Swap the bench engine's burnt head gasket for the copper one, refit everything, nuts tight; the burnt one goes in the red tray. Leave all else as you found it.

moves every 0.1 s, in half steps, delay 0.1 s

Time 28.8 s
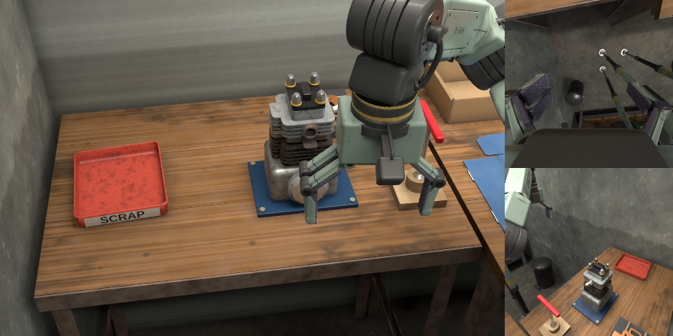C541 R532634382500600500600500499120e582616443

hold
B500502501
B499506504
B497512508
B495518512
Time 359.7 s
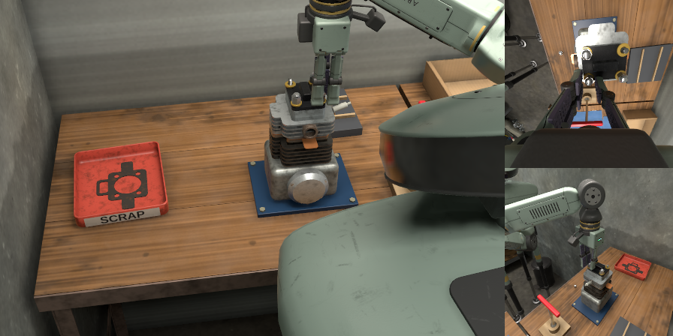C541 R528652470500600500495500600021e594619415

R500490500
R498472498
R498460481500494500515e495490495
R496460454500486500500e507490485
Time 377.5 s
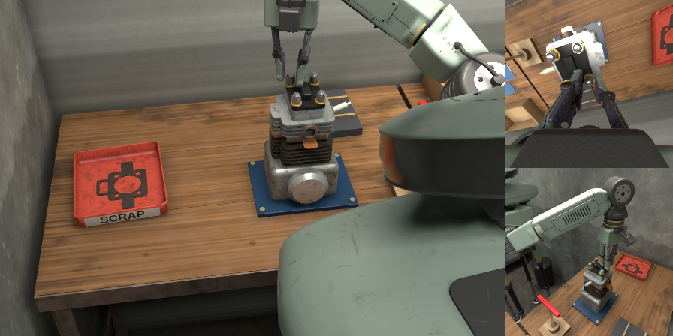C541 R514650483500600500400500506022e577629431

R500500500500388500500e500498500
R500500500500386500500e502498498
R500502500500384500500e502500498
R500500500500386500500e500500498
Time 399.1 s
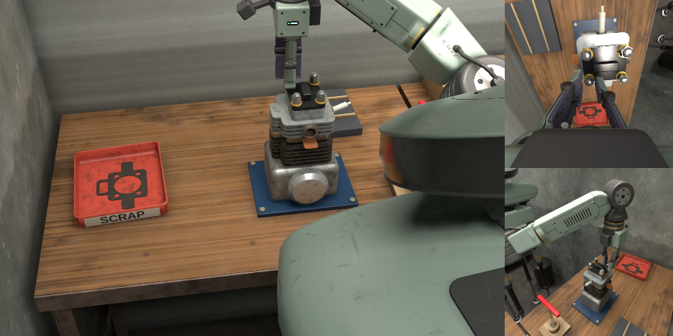C541 R514652483500600500505500400022e577630432

R498500500500464500500
R500500498500436500500
R500500498500450500500
R500500500500480500500
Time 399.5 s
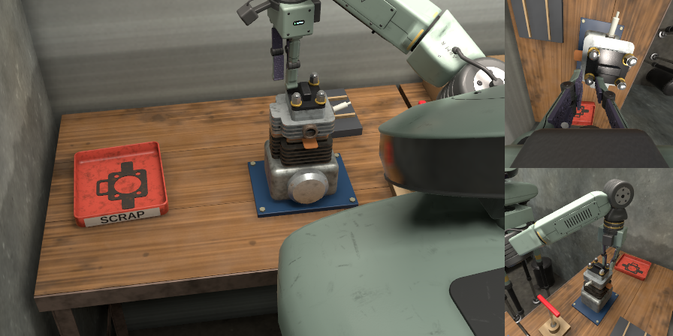C541 R513652483500600500533500406022e577632432

R500500500
R502500500500500500479
hold
R500500500
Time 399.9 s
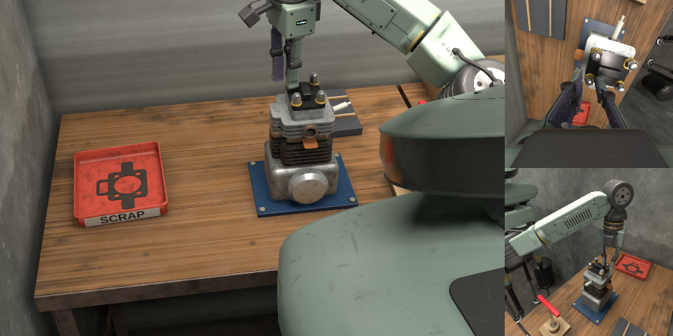C541 R514652483500600500537500407020e577632433

hold
hold
hold
hold
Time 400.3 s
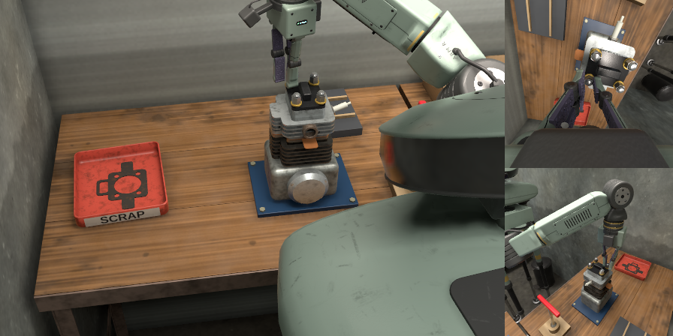C541 R514652483500600500537500407014e577632433

R500500500500504500500
R500500500500510500500
R500500500500512500500
R498500502500512500500
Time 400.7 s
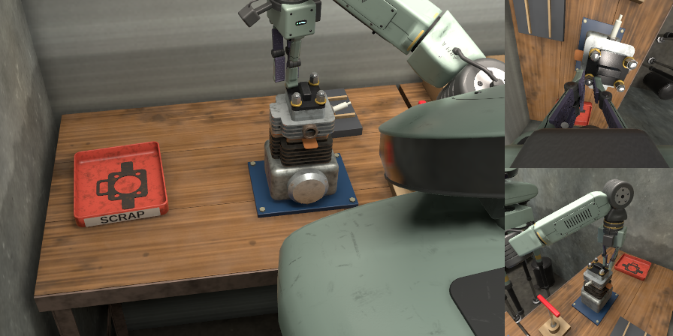C541 R514652483500600500533500406014e577632433

R498500502500512500500
R500500502500512500500
R500500502500512500500
R500500500500512500500
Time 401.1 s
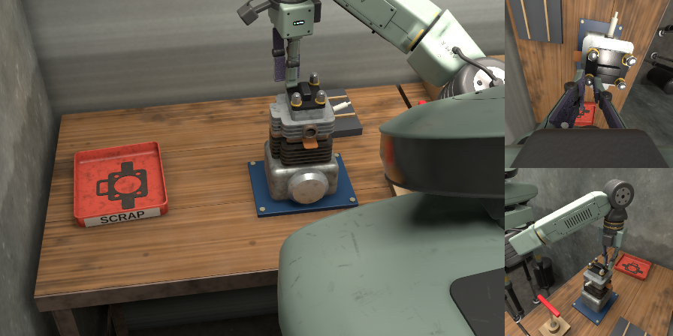C541 R514652483500600500526500403014e577631432

R498500502500512500500
R498500502500512500500
R500500502500512500500
R500500502500512502500
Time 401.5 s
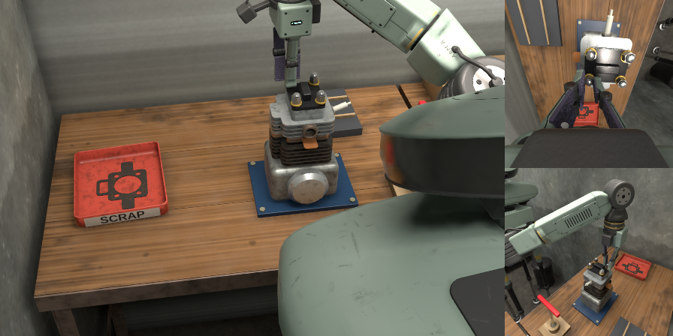C541 R514652483501600500518500402014e577631432

R500500502500512502500
R500500502500512500500
R500500502502512500500
R498500502502512500500
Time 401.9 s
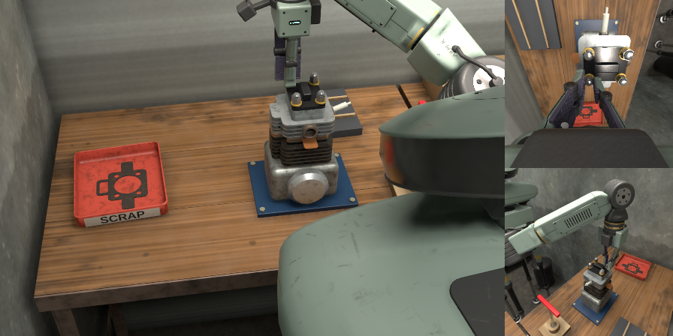C541 R514652483500600499511499401014e577631432

R500500502500514500500
R500500502500512500500
R500500502500512500500
R500500502502512500500
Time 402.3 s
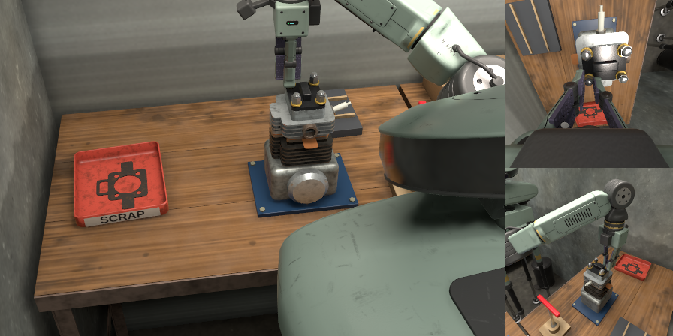C541 R513652483500600500503500400015e577630432

R500500502500512500500
R500500502500512500500
hold
hold
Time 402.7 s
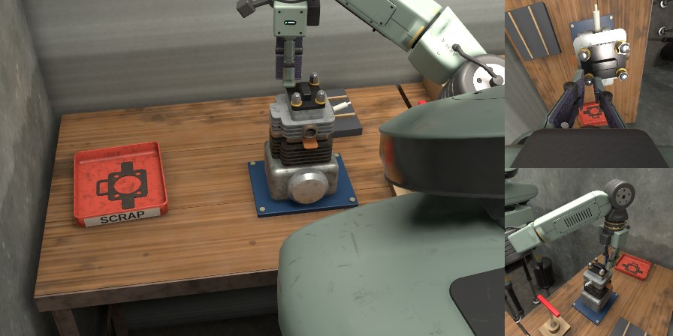C541 R513652483500600499495499400015e577630432

R500500500502502500510
R500500500502502500506
hold
hold
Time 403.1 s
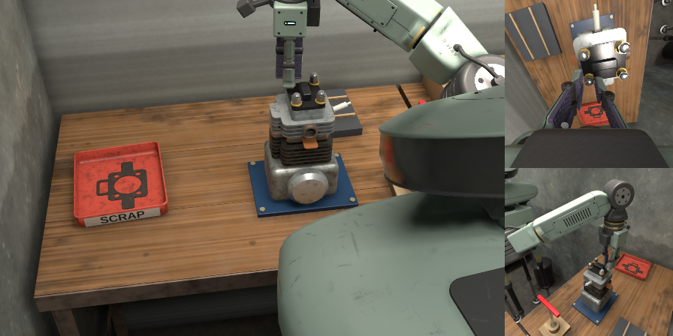C541 R513652483500600500494500400021e577630431

R500496500
R500480500
R501462496500496500500
R509458479500478500500e502472484
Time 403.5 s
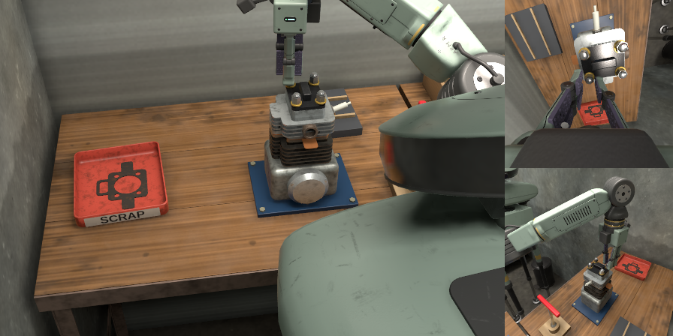C541 R514649483500600500494500400021e577629431

R519464459500456500540e523470472
R529474443500440500540e542478466
R531482433498430500540e551486466
R532486431498426500540e551488464
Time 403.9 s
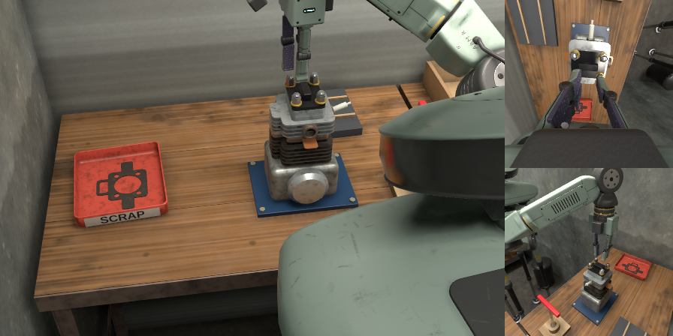C541 R518642474500600501528501404029e581624426

R534486430498424500540e549490462
R535486428498424500534e548490458
R532486431498426500500e544490459
R528488439498434500500e537490461
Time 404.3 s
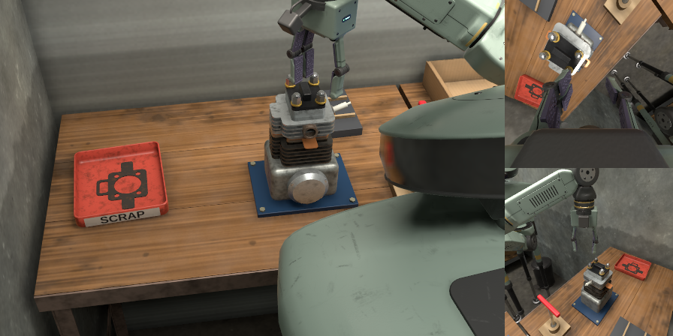C541 R525640459500600500575500434063e592621418

R523490450498448500500e530492468
R514494472498470500500e517496481
hold
R500502500
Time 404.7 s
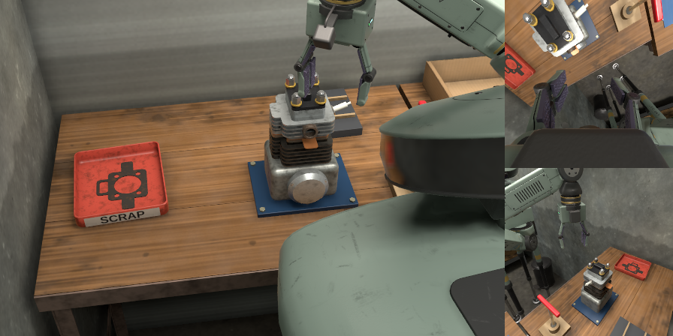C541 R529638450500600500592500460075e598619411

hold
R500500500500500500500
hold
hold
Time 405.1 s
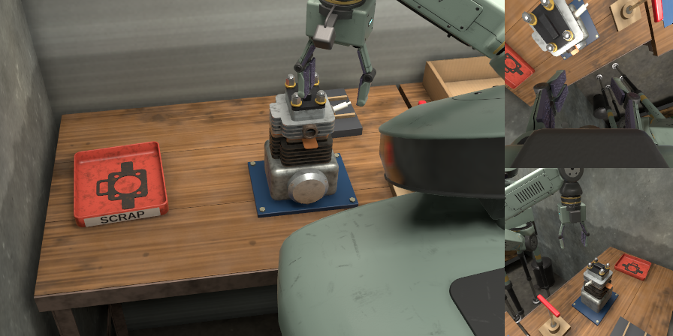C541 R529638450500600500592500460075e598619411

hold
hold
hold
hold
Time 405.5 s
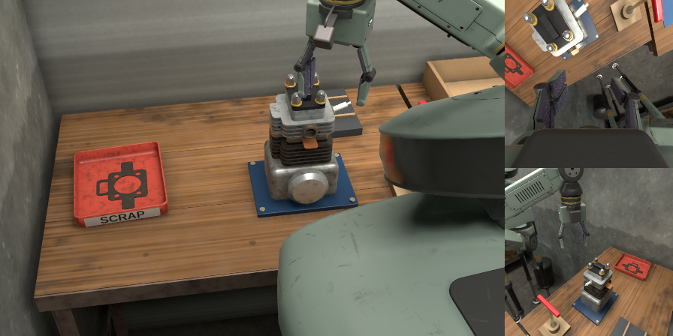C541 R529638450500600500592500460075e598620411

done
